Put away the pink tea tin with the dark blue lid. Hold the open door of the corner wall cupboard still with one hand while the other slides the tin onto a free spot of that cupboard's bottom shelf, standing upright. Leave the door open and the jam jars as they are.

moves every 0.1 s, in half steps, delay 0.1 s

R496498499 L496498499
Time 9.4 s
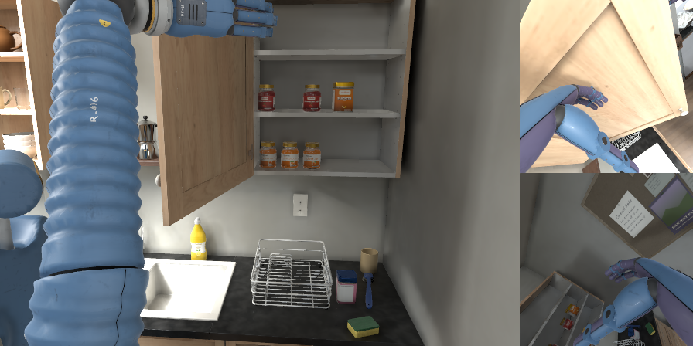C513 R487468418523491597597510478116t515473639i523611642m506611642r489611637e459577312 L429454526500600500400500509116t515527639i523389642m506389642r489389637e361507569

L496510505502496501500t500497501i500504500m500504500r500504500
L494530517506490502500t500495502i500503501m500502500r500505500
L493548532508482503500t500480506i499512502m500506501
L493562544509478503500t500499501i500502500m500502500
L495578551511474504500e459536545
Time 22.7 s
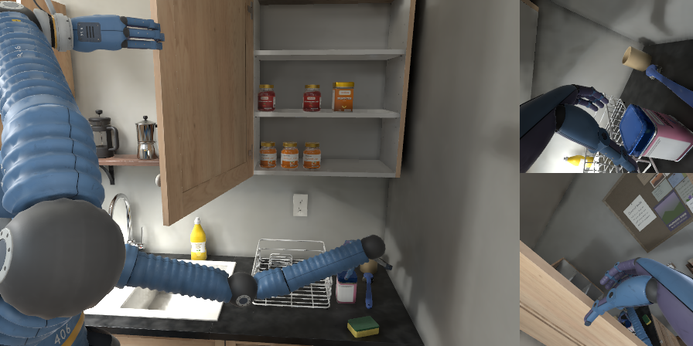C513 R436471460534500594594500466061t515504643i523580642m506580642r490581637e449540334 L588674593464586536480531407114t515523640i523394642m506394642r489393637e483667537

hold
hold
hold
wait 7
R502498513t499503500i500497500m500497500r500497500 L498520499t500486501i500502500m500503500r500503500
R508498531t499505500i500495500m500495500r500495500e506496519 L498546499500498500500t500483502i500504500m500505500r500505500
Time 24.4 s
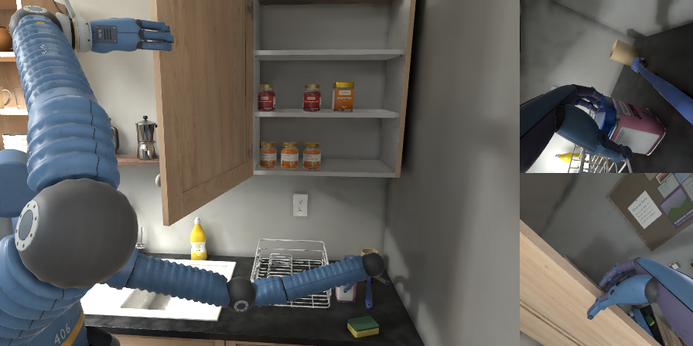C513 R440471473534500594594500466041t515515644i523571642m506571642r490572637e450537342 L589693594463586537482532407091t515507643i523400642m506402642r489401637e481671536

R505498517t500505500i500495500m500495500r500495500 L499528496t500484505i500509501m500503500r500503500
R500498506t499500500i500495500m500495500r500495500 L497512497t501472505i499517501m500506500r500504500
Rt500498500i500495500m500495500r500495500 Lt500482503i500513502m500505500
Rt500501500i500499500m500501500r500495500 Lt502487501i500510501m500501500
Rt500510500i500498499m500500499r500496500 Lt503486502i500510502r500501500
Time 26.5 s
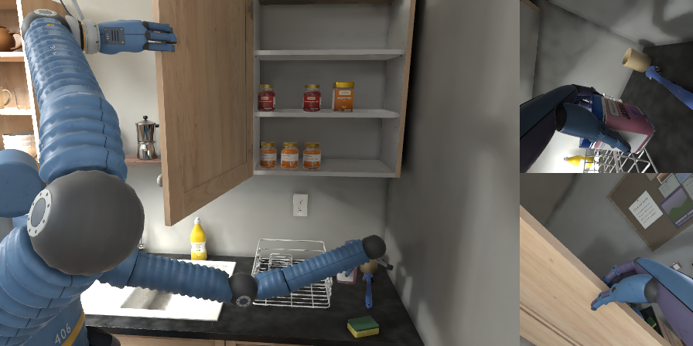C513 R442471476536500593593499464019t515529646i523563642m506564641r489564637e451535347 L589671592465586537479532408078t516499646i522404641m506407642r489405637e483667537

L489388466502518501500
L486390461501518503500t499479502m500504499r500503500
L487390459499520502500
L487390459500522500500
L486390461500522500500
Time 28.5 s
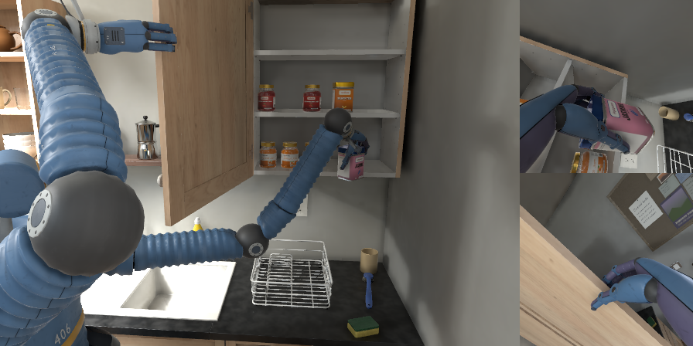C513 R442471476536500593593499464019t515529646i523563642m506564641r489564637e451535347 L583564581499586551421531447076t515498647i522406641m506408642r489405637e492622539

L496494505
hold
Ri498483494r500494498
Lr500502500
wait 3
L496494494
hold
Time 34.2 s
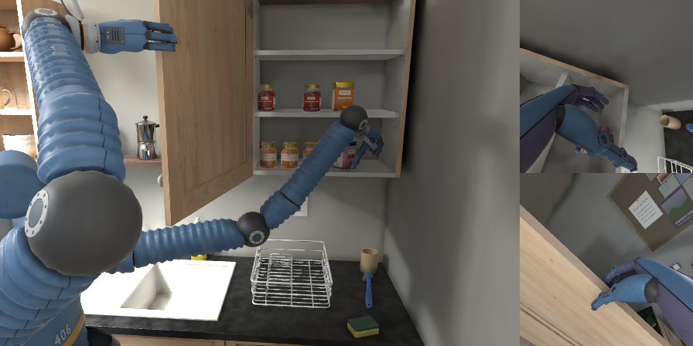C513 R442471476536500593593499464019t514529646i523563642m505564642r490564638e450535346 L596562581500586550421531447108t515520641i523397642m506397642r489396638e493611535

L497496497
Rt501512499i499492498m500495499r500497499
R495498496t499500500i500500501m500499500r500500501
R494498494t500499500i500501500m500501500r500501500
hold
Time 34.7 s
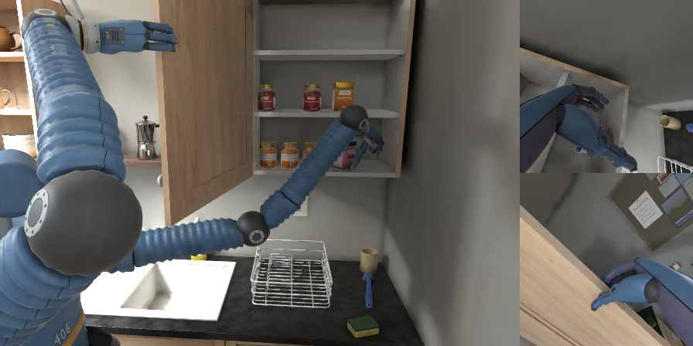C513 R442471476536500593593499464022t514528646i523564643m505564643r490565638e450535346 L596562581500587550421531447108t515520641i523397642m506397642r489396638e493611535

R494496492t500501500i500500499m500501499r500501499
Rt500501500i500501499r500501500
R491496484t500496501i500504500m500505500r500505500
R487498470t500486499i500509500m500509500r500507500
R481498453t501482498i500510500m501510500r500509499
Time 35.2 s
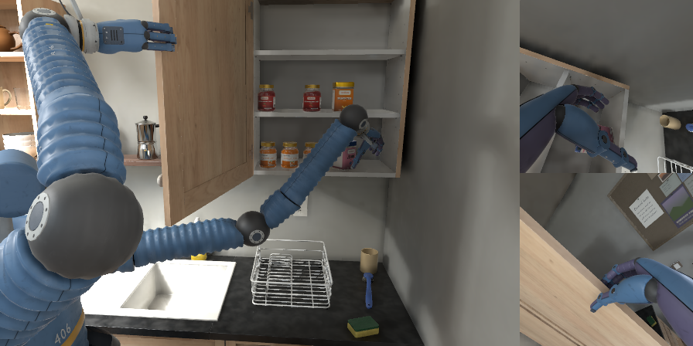C513 R441471475535500594594499465027t514525646i523567642m505568642r490568638e451536345 L596562581500587550421531447108t515520641i523397642m506397642r489396638e493611535

R475498440t501484498i500510500m501509500r500509499
R468496429t500488498i500509500m500509500r500510500e491516448
R468496423t500489498i500510500m500509500r500510500e487518440
R467496425i500506500r500506500
R473498438i500501500m500502500
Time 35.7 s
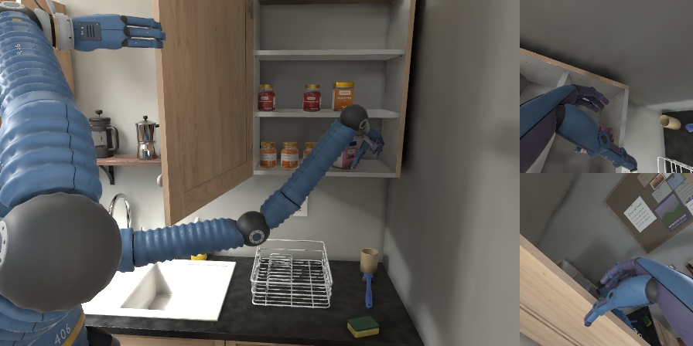C513 R435471459535500594594500465068t515501643i523584642m506584642r490583638e448539333 L596562581500587550421531447108t515520641i523397642m506397642r489396638e493611535

R482498460m500499500
R491498482
hold
hold
hold
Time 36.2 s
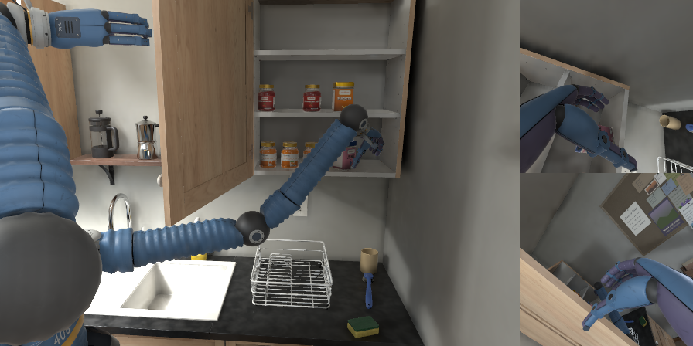C513 R432471450535500594594500465073t515498642i523585642m506585642r490586637e446541327 L596562581500587550421531447108t515520641i523397642m506397642r489396638e493611535

hold
hold
hold
hold
hold
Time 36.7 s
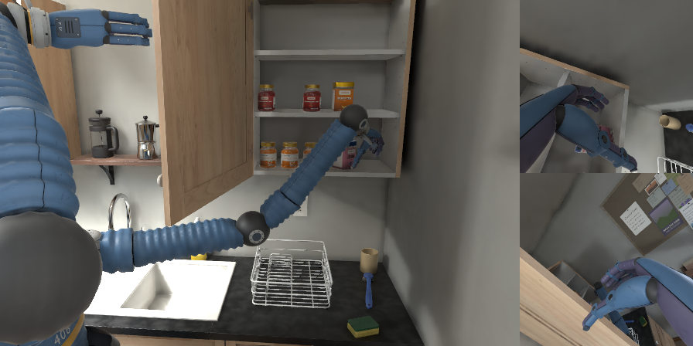C513 R432471450535500594594500465073t515498642i523585642m506585642r490586637e446541327 L596562581500587550421531447108t515520641i523397642m506397642r489396638e493611535

hold
hold
hold
hold
hold
hold
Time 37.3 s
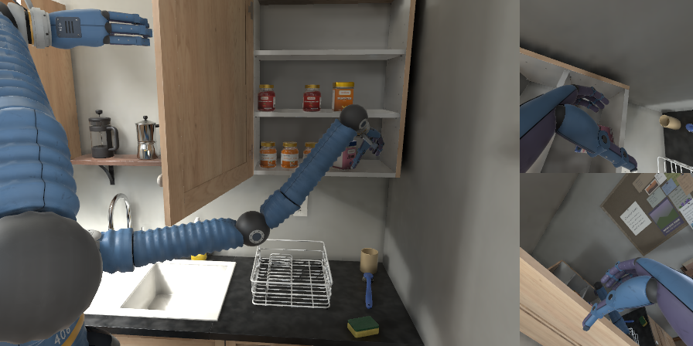C513 R432471450535500594594500465073t515498642i523585642m506585642r490586637e446541327 L596562581500587550421531447108t515520641i523397642m506397642r489396638e493611535

hold
hold
hold
hold
hold
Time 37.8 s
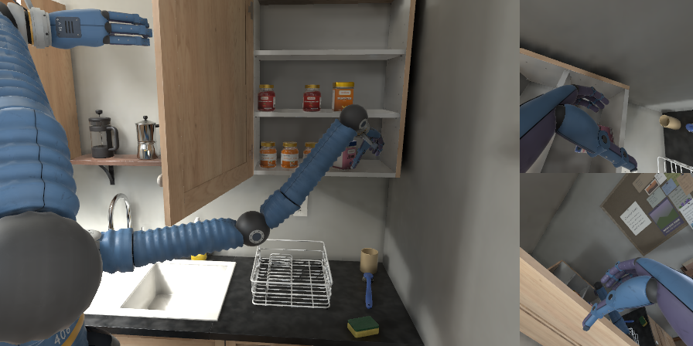C513 R432471450535500594594500465073t515498642i523585642m506585642r490586637e446541327 L596562581500587550421531447108t515520641i523397642m506397642r489396638e493611535

done
